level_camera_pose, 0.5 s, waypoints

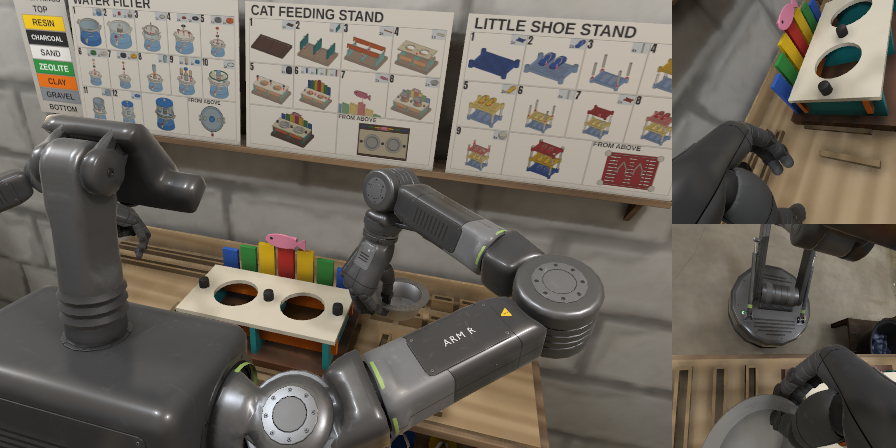R 101 533 697, 34 90 29, -70 44 -56, 0, tips 14 39 124, 23 51 125, 5 53 124, -10 41 57, -22 41 51. L -436 559 891, 0 100 0, -88 0 -48, 38, tips 15 -20 124, 23 -73 125, 7 -73 126, -10 -40 66, -21 -40 60. Base. Camera 1510, 2 47 88, 100 -3 0
R525633424534590529430544444000t500500500i500500500m500500500r500500500l500500500 L391640473500600500412500452038t500500500i500500500m500500500r500500500l500500500 B500500500

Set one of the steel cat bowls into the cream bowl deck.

R499621434534590528427544448000t504520492i498491497m500491496r500501499 Lt500501500l499500500
